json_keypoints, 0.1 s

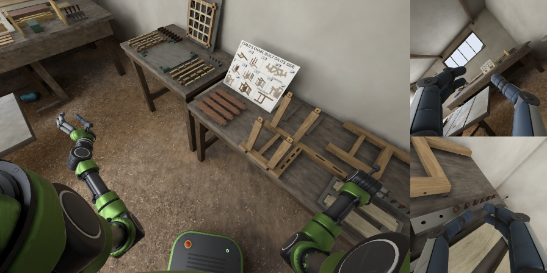R 439 -693 891, -4 -88 -47, -79 -26 55, 18, tips 0 -18 146, 12 17 147, -12 17 147. L 529 683 1045, 62 73 30, 65 -26 -71, 45, tips 0 32 146, 12 -30 146, -12 -31 146. Base. Head 8 55. Camera 104 10 1630, 57 8 -82, 14 -99 0
{"right": {"points": [443.1, -587.8, 948.1, 454.0, -688.4, 880.9, 423.8, -698.4, 901.9], "thumb": [0.0, -18.3, 146.0], "index": [11.5, 17.1, 146.5], "middle": [-11.5, 16.8, 146.6]}, "left": {"points": [454.8, 595.8, 1009.4, 550.3, 674.5, 1021.8, 507.8, 691.7, 1068.3], "thumb": [0.0, 31.8, 145.7], "index": [11.5, -30.3, 146.2], "middle": [-11.5, -30.8, 146.3]}, "base": [0.0, 0.0, 0.000], "head": [0.139, 0.961]}

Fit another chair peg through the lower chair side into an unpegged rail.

{"right": {"points": [456.5, -601.8, 947.3, 461.3, -701.6, 878.1, 427.1, -707.2, 894.4], "thumb": [0.0, -18.2, 146.0], "index": [11.5, 17.0, 146.5], "middle": [-11.5, 16.9, 146.5]}, "left": {"points": [454.8, 595.9, 1009.4, 550.2, 674.6, 1021.8, 507.8, 691.8, 1068.1], "index": [11.5, -30.2, 146.5], "middle": [-11.5, -30.6, 146.4]}, "base": [-0.1, -0.1, 0.001]}
